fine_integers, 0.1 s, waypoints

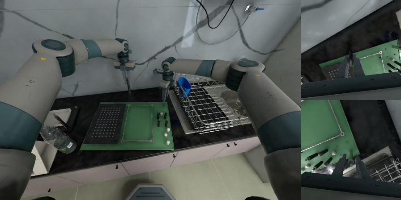R 713 -109 965, 0 0 -100, 87 -50 0, 34. L 792 165 1040, 0 0 -100, -17 -98 0, 17. Base. Head 0 46. Camera 139 0 1531, 69 0 -72, 0 -100 0
71253,-10859,96517,27199,15701,-10,3363,79182,16513,103981,31255,-2725,-38,1660,0,0,0,-11,8011

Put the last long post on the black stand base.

71269,-10837,96527,27223,15733,-12,3363,79198,16513,103987,31271,-2526,40,0,1,11,4,-31,8005
